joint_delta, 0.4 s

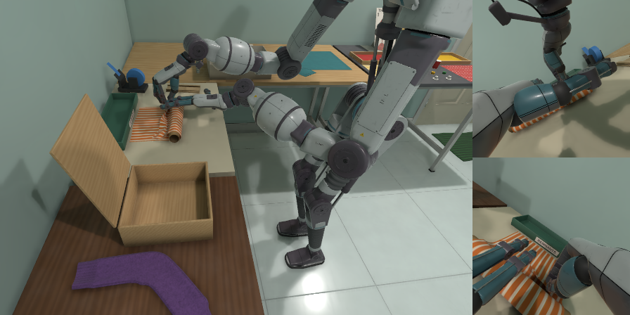R joints 24 20 -14 101 21 -65 9, 695 -194 828, 8 8 -99, 98 18 9, 0, tips 18 50 153, 26 62 154, 6 60 154. L joints 20 10 -52 101 -42 -60 67, 591 -113 786, 47 -5 -88, -88 -3 -46, 119, tips 153 -33 62, 37 -177 120, 6 -190 126. Torso joints 552. Base. Camera 555 831 1384, -13 -76 -64, -99 12 6

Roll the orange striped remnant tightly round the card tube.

R500500500500500500500500t506526490i503481493m501492496 L493485495439462536546500t502524488i501499500m500500500
